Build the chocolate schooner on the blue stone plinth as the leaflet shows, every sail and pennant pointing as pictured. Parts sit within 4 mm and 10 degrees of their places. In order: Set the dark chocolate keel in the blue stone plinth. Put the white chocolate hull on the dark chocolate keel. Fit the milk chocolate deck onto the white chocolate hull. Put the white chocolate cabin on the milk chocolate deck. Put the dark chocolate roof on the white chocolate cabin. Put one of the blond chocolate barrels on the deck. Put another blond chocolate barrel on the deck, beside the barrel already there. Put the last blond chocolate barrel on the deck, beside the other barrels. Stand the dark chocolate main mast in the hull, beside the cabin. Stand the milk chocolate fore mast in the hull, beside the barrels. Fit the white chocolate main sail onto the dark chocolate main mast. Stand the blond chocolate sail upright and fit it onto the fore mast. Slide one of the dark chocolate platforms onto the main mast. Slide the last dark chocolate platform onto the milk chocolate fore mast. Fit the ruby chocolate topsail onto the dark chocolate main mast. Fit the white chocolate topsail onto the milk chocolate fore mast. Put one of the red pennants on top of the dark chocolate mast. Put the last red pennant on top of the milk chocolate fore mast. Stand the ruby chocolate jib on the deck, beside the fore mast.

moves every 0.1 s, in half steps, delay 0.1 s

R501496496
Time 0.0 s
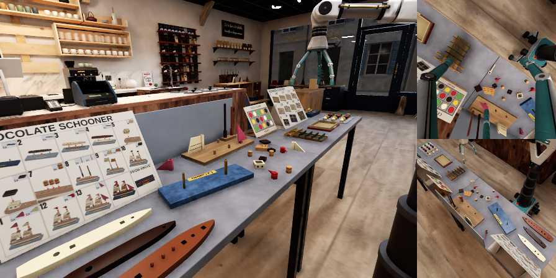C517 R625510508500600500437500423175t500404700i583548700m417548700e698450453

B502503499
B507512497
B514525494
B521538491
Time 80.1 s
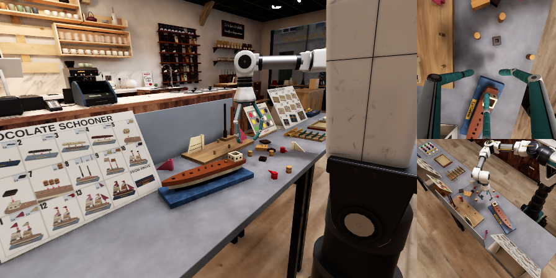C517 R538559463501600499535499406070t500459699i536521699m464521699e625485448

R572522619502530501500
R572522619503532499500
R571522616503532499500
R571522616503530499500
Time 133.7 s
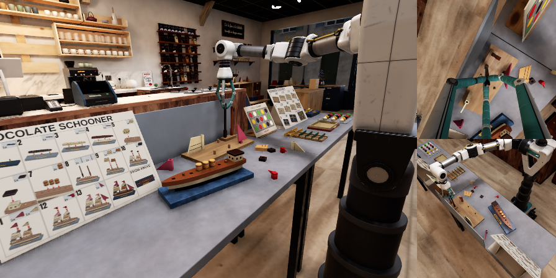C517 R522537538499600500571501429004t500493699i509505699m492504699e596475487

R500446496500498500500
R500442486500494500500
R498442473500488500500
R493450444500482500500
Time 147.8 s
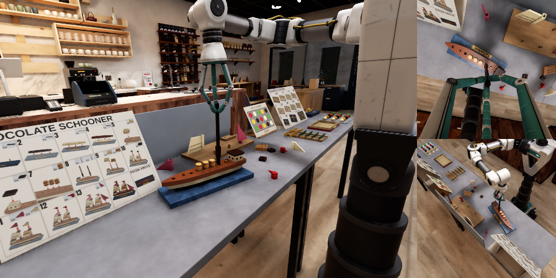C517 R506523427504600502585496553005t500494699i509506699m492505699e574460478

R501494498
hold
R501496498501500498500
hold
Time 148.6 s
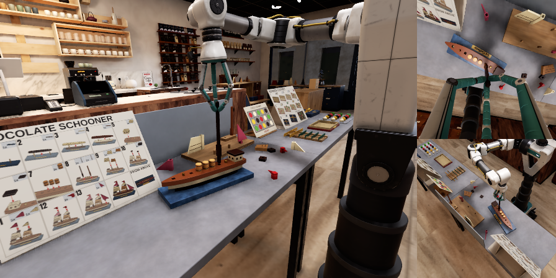C517 R506523427505600502585495553005t500494699i509506699m492505699e573459478

hold
hold
R499500494
R498502492
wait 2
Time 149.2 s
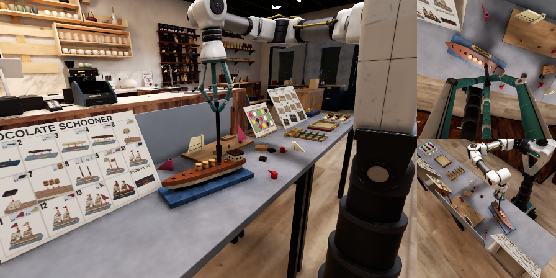C517 R506523427505600502585495553005t500494699i509506699m492505699e573460478

hold
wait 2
R499500497
R499502497
R499504497
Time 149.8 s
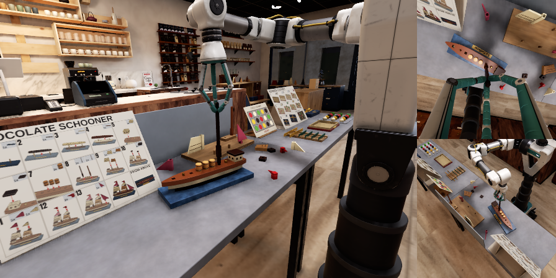C517 R506523427505600502585495553005t500494699i509506699m492505699e573460478

R499506497
R499506497
R500506496
R500506496
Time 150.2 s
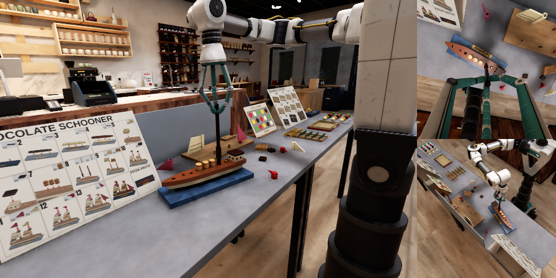C517 R506525427505600502585495553005t500494699i509506699m492505699e573461478

R500508496
R499510497
R501510498
R501512498
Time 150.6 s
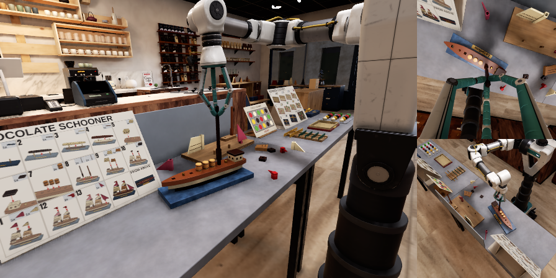C517 R506527427505600502585495553005t500494699i509506699m492505699e573462478

R499512497
R500512496
R499510497
R500510496
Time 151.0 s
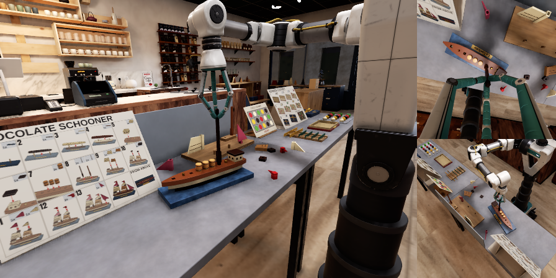C517 R506529427505600502585495553005t500494699i509506699m492505699e573463478

R499508497
R499508497
R499506497
R501506498
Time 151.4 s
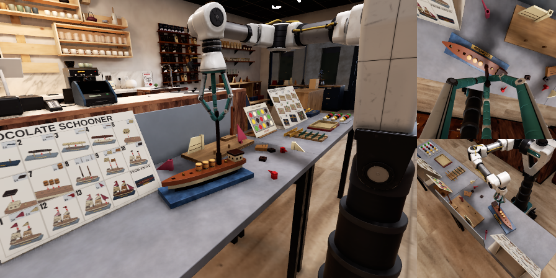C517 R506531427505600502585495553005t500494699i509506699m492505699e573464478

hold
hold
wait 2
Rt500502499i491498497m508498497
R500500496t500499500i500500501m500500501
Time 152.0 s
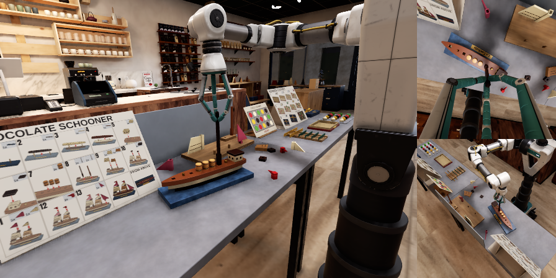C517 R506531427505600502585495553006t500493699i509506699m491505699e573464478

Ri501500500m499500500
Rt500498500i501501500m499501500
Rt500498500i501501499m499501499
Rt500497500i502502500m498502500
Rt500496500i503502500m497502500
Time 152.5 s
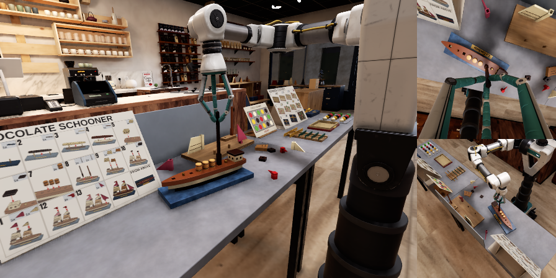C517 R506531427505600502585495553011t500491699i511507699m490506699e573464478

Rt500495500m498501500
Ri501500500
Rt500497500m499500500
Rt500498501
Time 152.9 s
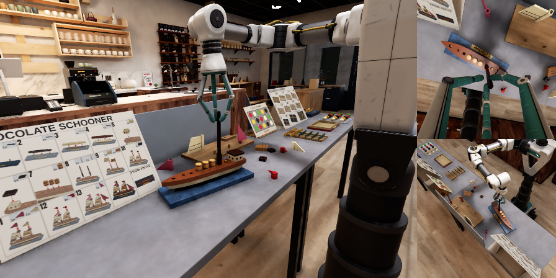C517 R506531427505600502585495553017t500485699i514508699m488507699e573464478

hold
R499488497
R499474497
R498458496
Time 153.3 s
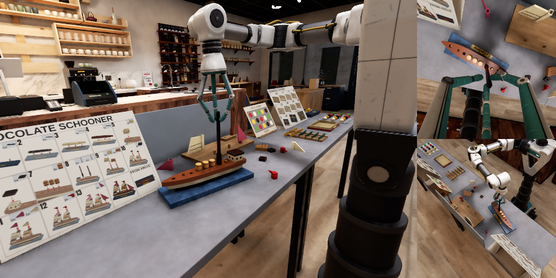C517 R506530427505600502585495553018t500484700i514508699m487507699e573463478

R498448496
R498444499502504501500
R502446508502514501500
R508458533502526501500
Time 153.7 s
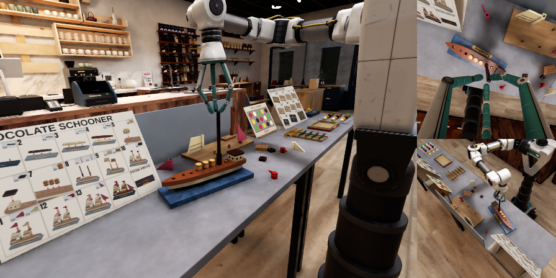C517 R505521427504600503586495550018t500484700i514508699m487507699e573459478

R514478563502538501500
R520494593501552503500
R526506616501564503500
R529510627502576504500
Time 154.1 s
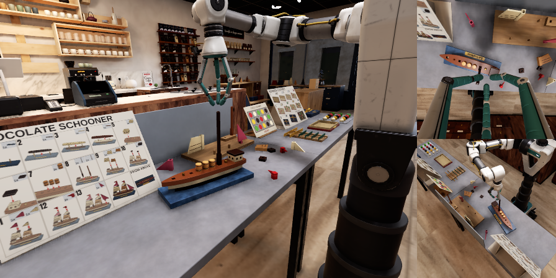C517 R508519441504600502597496525018t500484700i514508699m487507699e583458482

R530512632503584502500
R529512630503590502500
R528512629503594502500
R527512626503594502500
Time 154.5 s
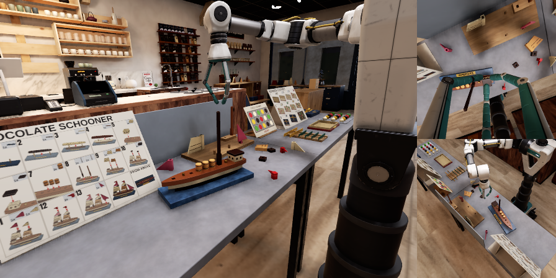C517 R513521464503600501596497473018t500484700i514508699m487507699e596460487

R526512623503596502500e556504512
R528512621503596502500e549502509
R527510619503596502500
R527510619503596502500
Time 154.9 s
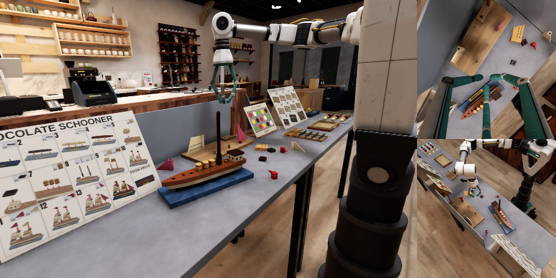C517 R518524485503600500567499425018t500484700i514508699m487507699e604461488

R527508619502596504500
R526510620502596504500
R527512623503594502500
R529512627502594501500
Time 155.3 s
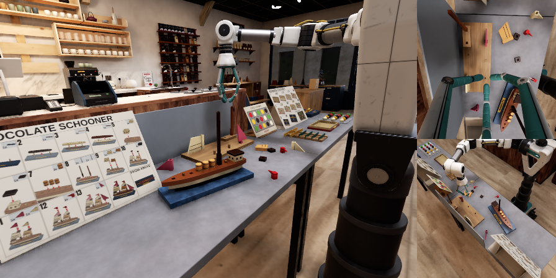C517 R522526507501600500516500401018t500484700i514508699m487507699e608462489

R529512630502592501500
R529512630502588501500
R527510626503582502500
R525510618503570502500
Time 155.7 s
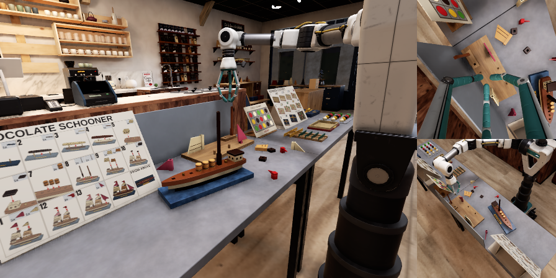C517 R527528529501600499463499407018t500484700i514508699m487507699e606463489

R523508602502558501500
R520508581502544501500
R515508559503532499500
R510512540503522499500
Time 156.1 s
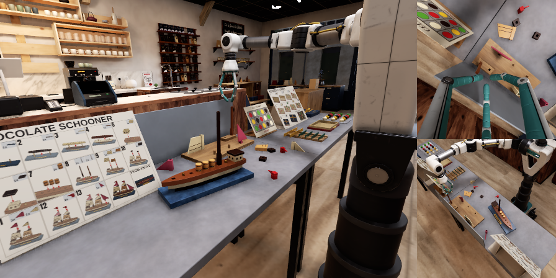C517 R530531546500600499437499422018t500484700i514508699m487507699e599464488

R507518523503516499500
R504522512502512501500
R501522503502508501500
R501516498
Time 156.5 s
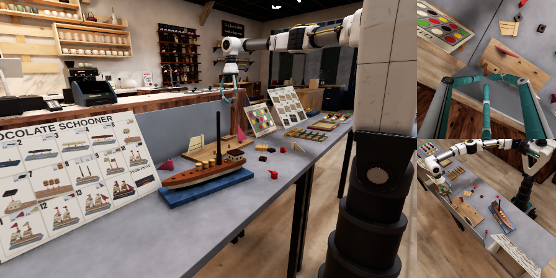C517 R531534549500600500431499427018t500484700i514508699m487507699e597465487

hold
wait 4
R499496494
hold
hold
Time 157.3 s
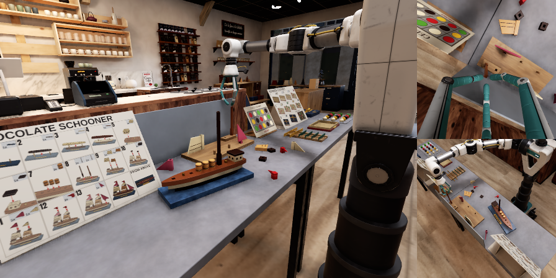C517 R531536550499600500431500428018t500484700i514508699m487507699e597466487

R502506494
R503520495501498498500
R505534496501496498500
R505542496501494498500
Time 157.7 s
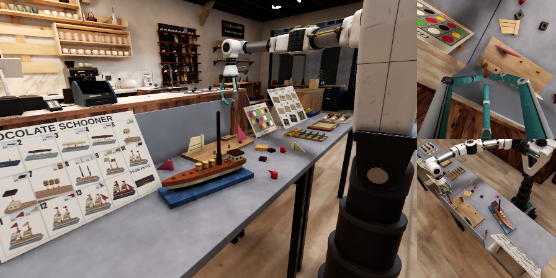C517 R531538549500600500431500427018t500484700i514508699m487507699e597467487

R503540495501494498500
R503530495500494500500
R503516495
hold
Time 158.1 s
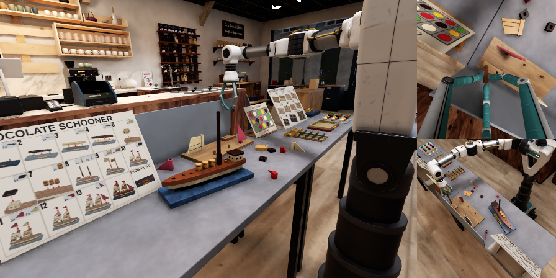C517 R532544549501600500434501425018t500484700i514508699m487507699e597470487

hold
R500496496
hold
Rt500503500i499499501m501499501
Rt500505500i497498501m503498501
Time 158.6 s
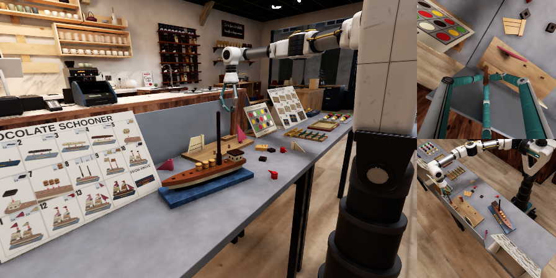C517 R532545549500600500434500425018t500485700i513508699m487507699e597470487

Rt500505500i496498500m504498500
Rt500505500i495497500m505497500
Rt500505500i495497500m505497500
Rt500501500i499499500m501500500
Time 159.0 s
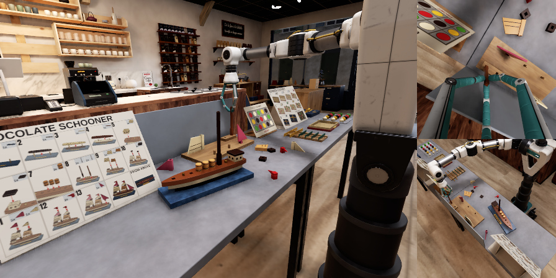C517 R532545549500600500434500425008t500490700i510506700m491505700e597470487

Rt500504498i494496497m506497497
Rt500508496i488493494m511494494
R500494496t500511495i485492493m514492493
R500482496t500510496
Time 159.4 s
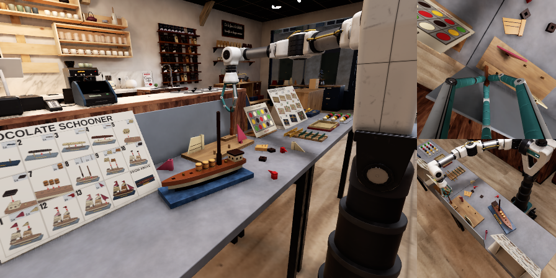C517 R532545549500600500434500425005t500492699i509505699m492504699e597470487

R500466496
R500454496
R502446494
R496440483500496500500
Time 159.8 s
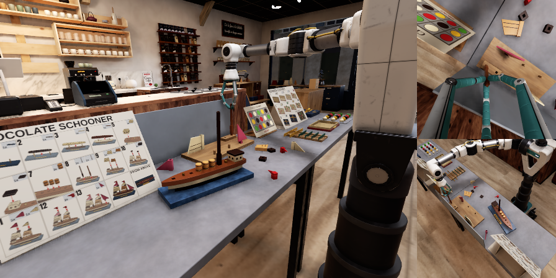C517 R532539549500600500434500425005t500492698i509505699m492504699e598467487

R489440469500492500500
R476452440501484498500
R464468411501480498500
R453480387500474500500t500508497m514494495
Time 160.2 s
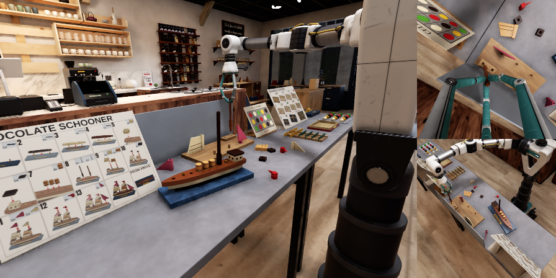C517 R528531542501600501440501420005t500492698i509505699m492504699e601464488

R447484374500472500500
R444484370497468501500
R442486367498464499500
R442486367498462499500
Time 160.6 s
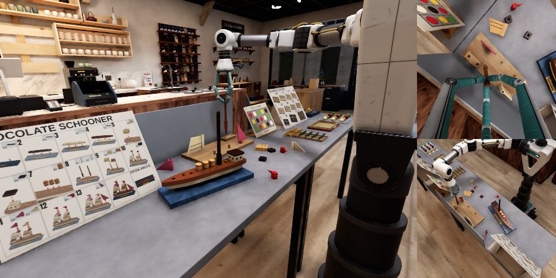C517 R519529520500600501455501411005t500492698i509505699m492504699e602464488

R442486367498460499500i485494494
R444484368497458501500
R446484369497456501500
R444486370498456499500
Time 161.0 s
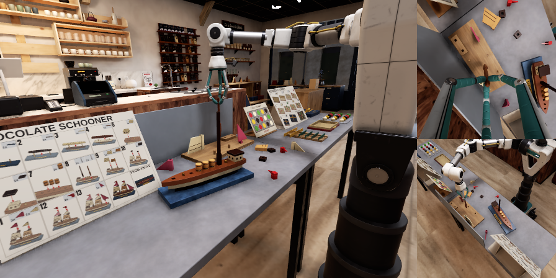C517 R509527498500600501479501402005t500493698i508505699m492504699e597463487

R443486369498456499500
R443486369498456499500
R444486368499456502500e443490481
R444486368499458502500t500507498m515494494
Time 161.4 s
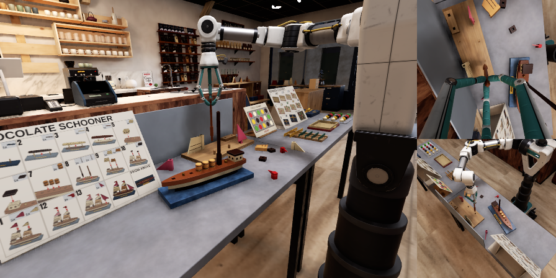C517 R499525476501600500505500400005t500493698i508505699m492504699e587462484

R444486368499458502500
R444486368498460499500
R443486369498462499500
R444486370500464500500
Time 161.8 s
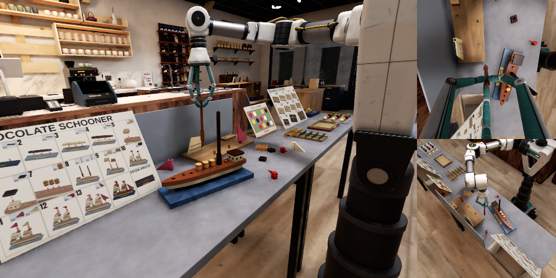C517 R490523454501600500529500404005t500492699i508505699m492505699e574460478

R444486370499466502500
R447486377499470502500
R453488387499474502500
R462492407500480500500
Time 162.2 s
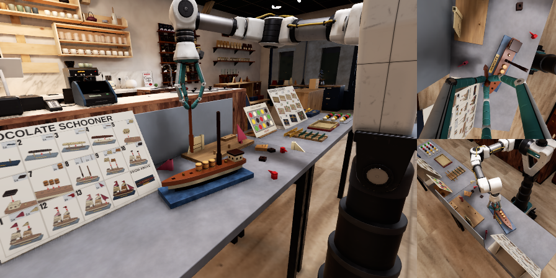C517 R480521433500600500546500411005t500492699i508505699m492505699e560459470

R472496428500486500500
R480504452500490500500
R489514469499492502500
R493520484
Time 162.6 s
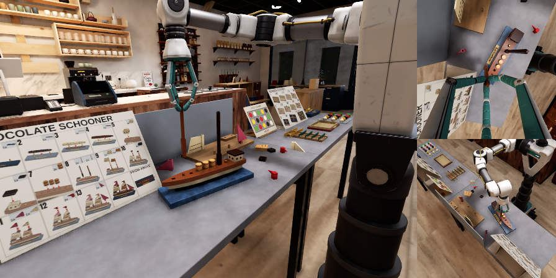C517 R476521424501600500552500415005t500492699i508505699m492505699e554459465

R498520492i485494494m516495494
R499512494500498500500
hold
R500500496
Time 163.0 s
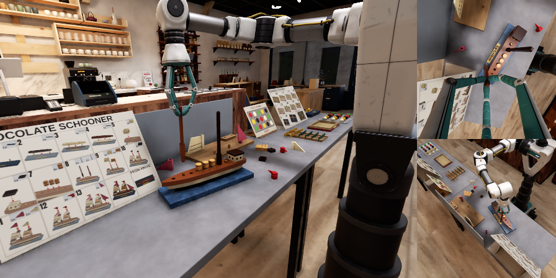C517 R476524423500600500554500416005t500493699i508505699m492505699e554461465

hold
hold
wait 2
R498498499
hold
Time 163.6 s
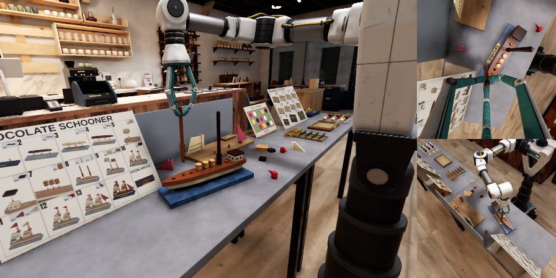C517 R476524423500600500554500416005t500493699i508505699m492505699e554461465

hold
hold
hold
R510500485
R519502470
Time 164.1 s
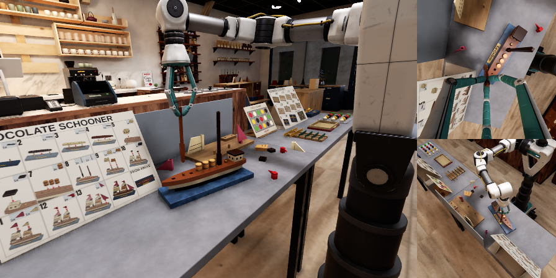C517 R476524423500600500554500416005t500493699i508505699m492505699e554461465

R530504453498498496500
R532506445496496495500
R528512452
R520516465497496498500
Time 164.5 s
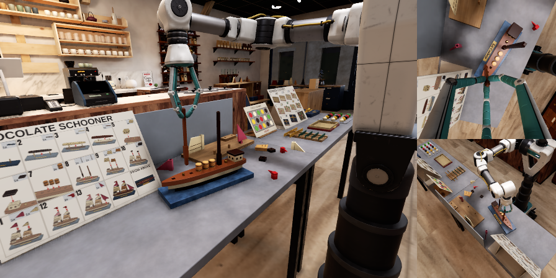C517 R481526415502600498555497417005t500493699i508505699m492505699e554462464

R512516481
R505514492
R500508496498500499500
Rt500506498i484494493m517494493
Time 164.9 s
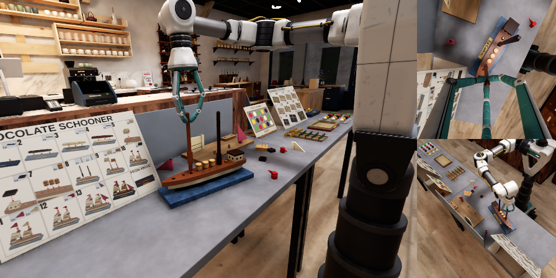C517 R482528413502600497556497417005t500493699i508505699m492505699e554464465

hold
hold
R502498494m516495494
hold
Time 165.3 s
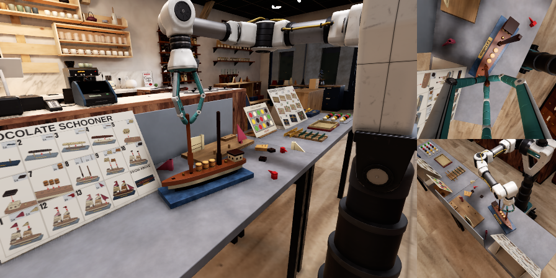C517 R482529413503600497556496417005t500492699i509506699m492505699e554464465

R503498492
hold
hold
hold
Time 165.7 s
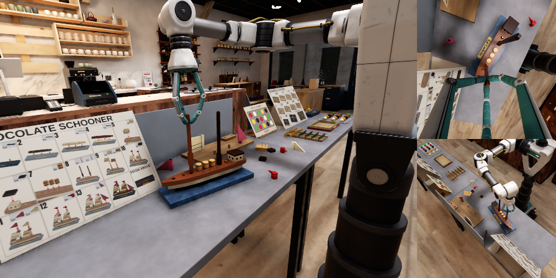C517 R483529412503600497556496417005t500492699i509506699m492505699e554464465

hold
hold
R499500497
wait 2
R499498497
hold
